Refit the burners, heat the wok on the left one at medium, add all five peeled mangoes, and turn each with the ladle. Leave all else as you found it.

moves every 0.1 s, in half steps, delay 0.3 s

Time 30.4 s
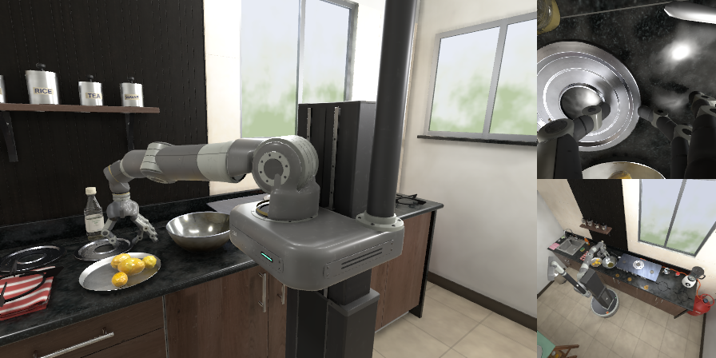C512 R355623520501600501592498540044t500461672i530607670m500528673r470607670e423531452

Rt500515495i500498501m500482493r500498501
Ri500498501m500481492r500498502
Rt500516495i500498502m500480492r500497502
R502488500t500517494i500497502m500479491
R506468498
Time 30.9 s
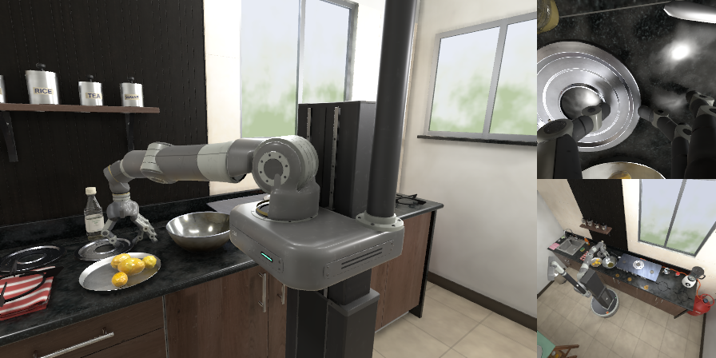C512 R356623520502600501592498540044t500462672i530603672m500529673r470603672e423532452

R510446498t500518494m500477490r500498501
R516430500i500498501m500476490r500498501
R522418509t500519494i500497501m500474489r500497501
R528408513
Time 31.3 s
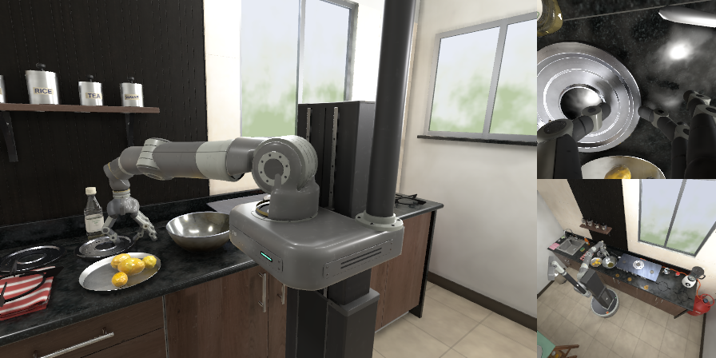C512 R356618520502600501592498540044t500462671i530600674m500529673r470601674e422529450

R545410521t500520493i500497501m500473488r500497501
R563422534t500521493m500472487r500498501
R583442544
R595462551e514456508
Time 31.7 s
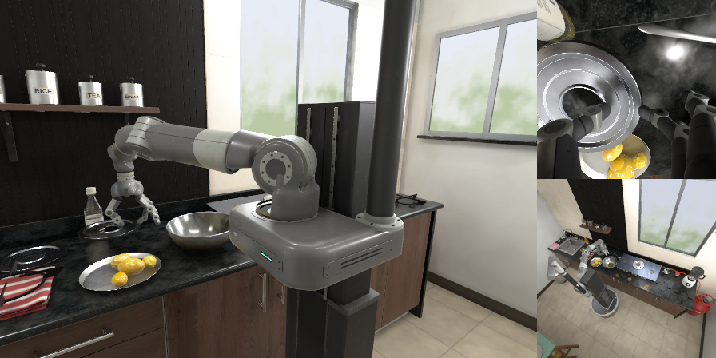C512 R362600522502600501591498540044t500462671i530597675m500529673r470597675e419514444

R599478553e516468514
R599486553500500500500i500499501r500499501e517474522
R601492555
R603496555
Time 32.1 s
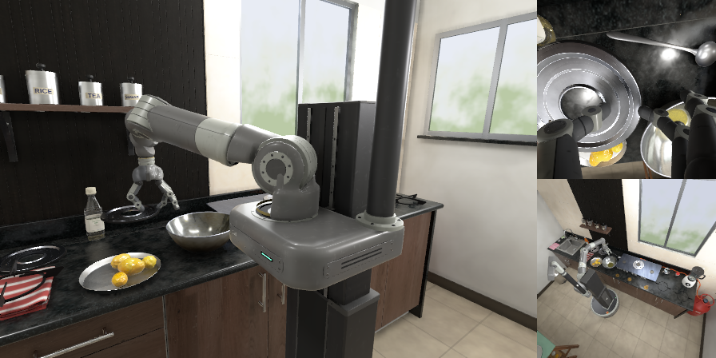C512 R378589530502600501591498540044t500462671i530596675m500529673r470596676e421501443

R603500553
R603498555
R603498555498500500500
R603498553
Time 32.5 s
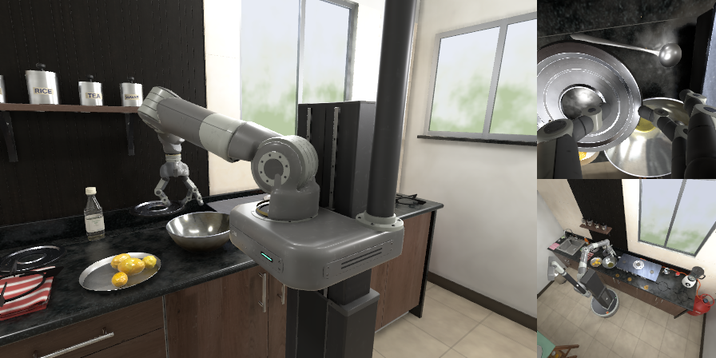C512 R403588544502600501591498541044t500462671i530595676m500529673r470595676e426495449

R601498553e535500545
R603498555
R601498555
R599498553
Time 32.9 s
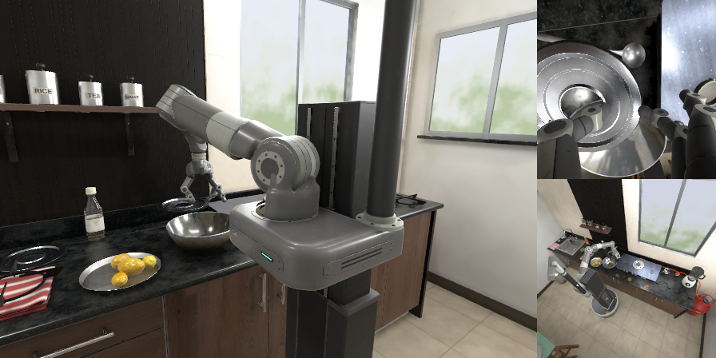C512 R426587556502600500591499541044t500462671i530595676m500529673r470595677e434493460

R597498551
R601498551
R603500553
R603500555502500502500
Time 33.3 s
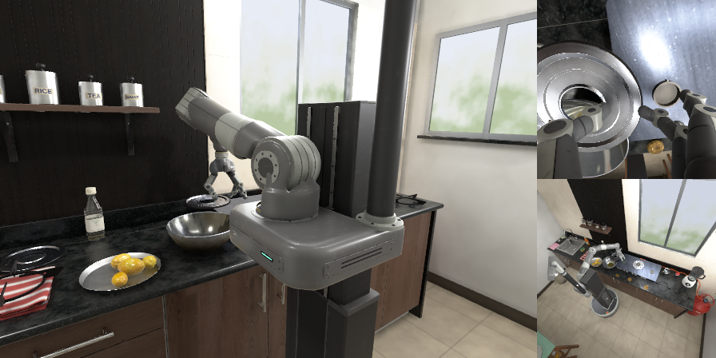C512 R449587568502600500591498541044t500462671i530595676m500529673r470595677e444494471

R597498553
R587496544
R567498534
R543500523
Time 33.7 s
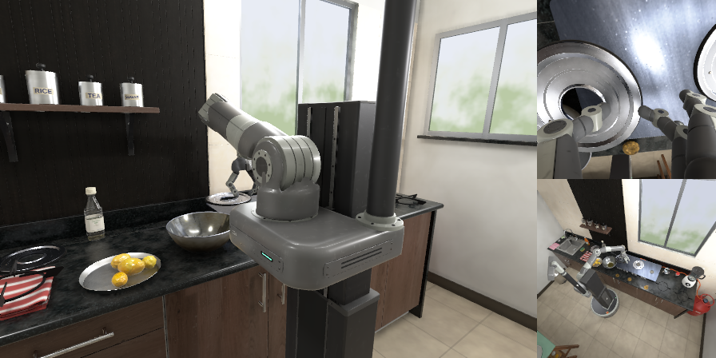C512 R471587580501600500591499541044t500462671i530595676m500529673r470595677e458496483

R522500513
R508500504500500500500e506510506
Re500506502
hold
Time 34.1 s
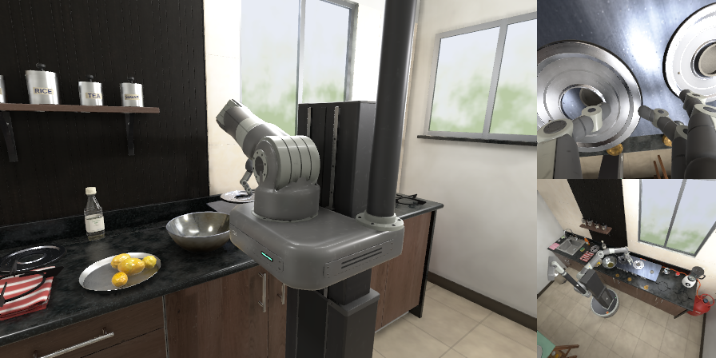C512 R484587587501600501591499541044t500462671i530595676m500529673r470595677e470500490

hold
hold
R498516498
R498532494500502500500
R498536494
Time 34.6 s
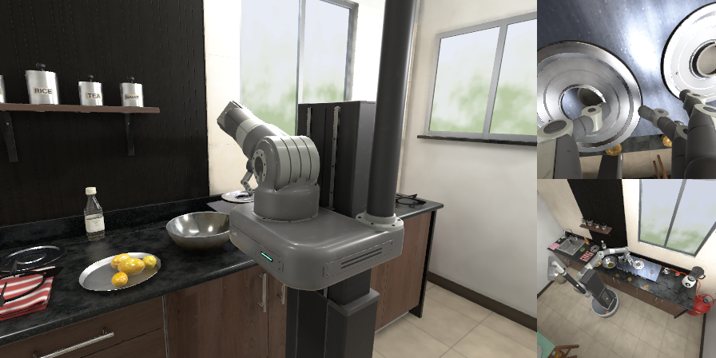C512 R485587587501600500591499541044t500462671i530595676m500529673r470595677e471501491

R500530496
R500526498
R500522498
R498520498
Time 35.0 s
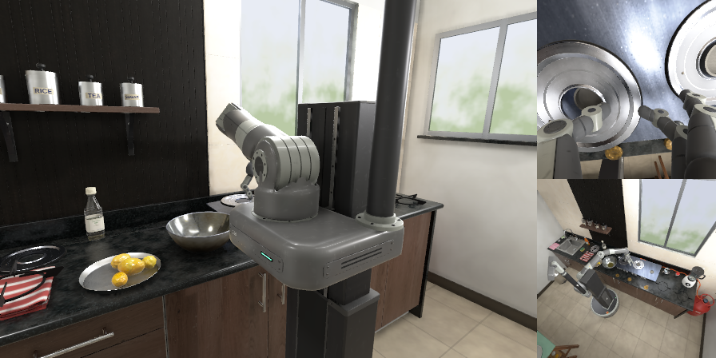C512 R485593587501600500592499540044t500462671i530595676m500529673r470595677e470503491

R500518500
R500510500
hold
hold
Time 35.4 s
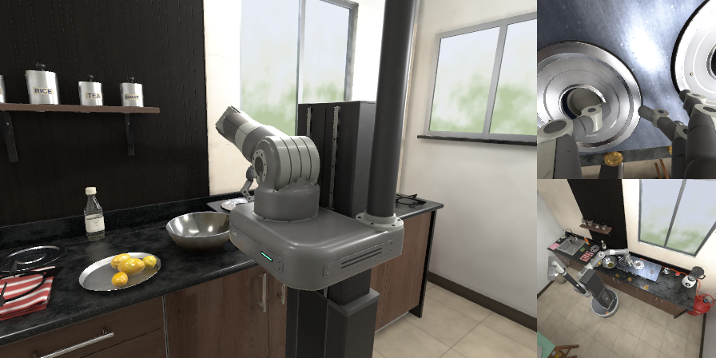C512 R485598586501600500592499540044t500462671i530595676m500529673r470595677e469506491

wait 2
R500500500t500511497m500485494
Rt500499500m500499500
Rt500499503m500501503
Rt500497504m500503505
Rt500495504i500508496m500507505r500509496
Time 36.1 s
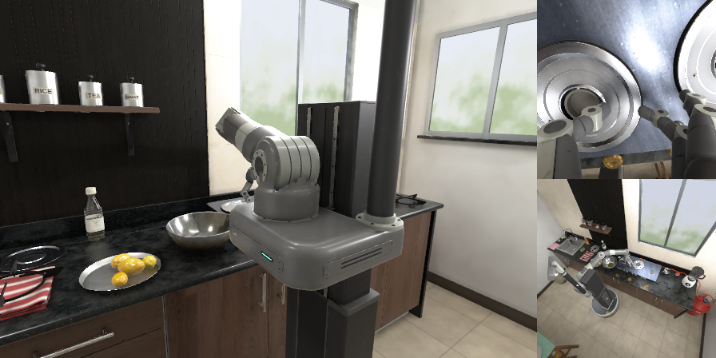C512 R484600586501600501592499540044t500462671i530595676m500529673r470595677e469507491

hold
Rt500494502
Rt500494501m500502500
R498496498t500492501m500502500
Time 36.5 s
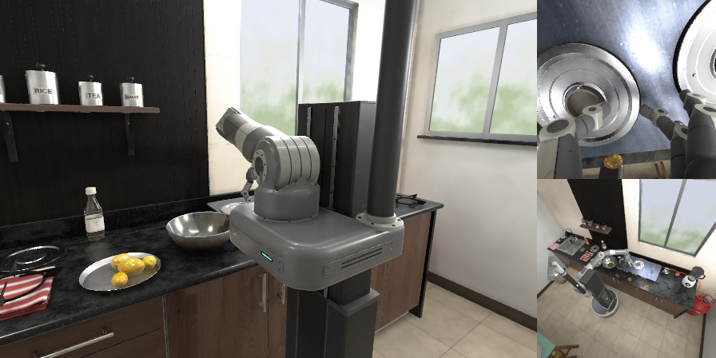C512 R485599587501600501592499540048t500461674i530597676m500533677r470597676e469506491

R498482498t500491501
R498468500t500491501
R500462500t500495500i500509495m500505500r500508495
R500456500i500515490m500508500r500511492
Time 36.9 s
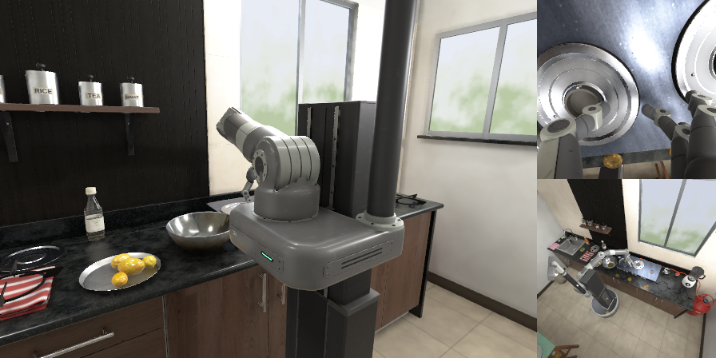C512 R485599587501600501592499540052t500460675i530603673m500536678r470603673e470506491

R500450500t500498500i500515489m500509500r500512492
R500450500i500512490m500507500r500512491
R500456500i500508493r500510492
R500470500t500499500i500505496m500503500r500506494
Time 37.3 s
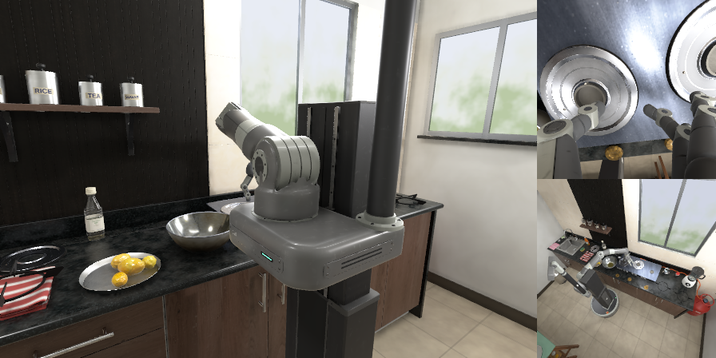C512 R485591586501600501592499540066t500451676i530610668m500541678r470609669e469502490

Rt500499500i500503498r500505496
Ri500502499
Rt500499500r500503497
Rr500504496
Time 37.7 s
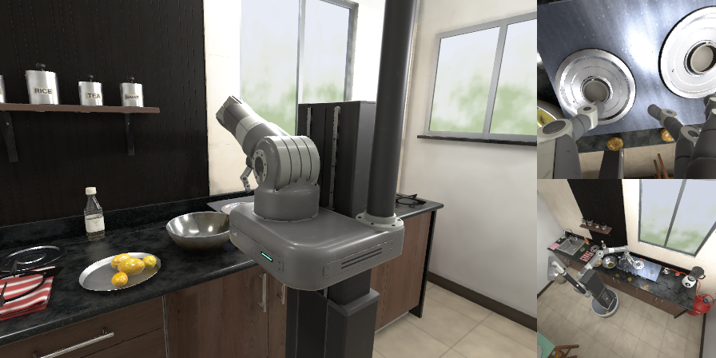C512 R485581587501600501592499540073t500451676i530623658m500547678r470620661e470497489

Rt500497501i500498502m500503501r500502498
Rt500487504i500490508m500513503r500496503
Rt500476504i500479515m500522503r500488509
Rt500467501i500477515m500533500r500479513
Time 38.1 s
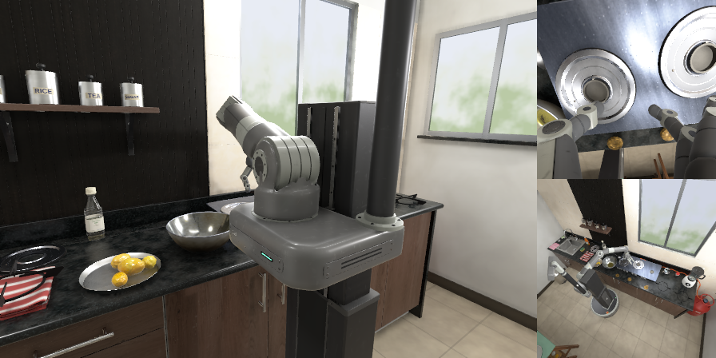C512 R485581587501600501592499540075t500450676i530625657m500548678r470620661e470498489

Rt500472498i500476513m500530497r500483510
Rt500482497i500484508
Rt500489497
Rr500504497
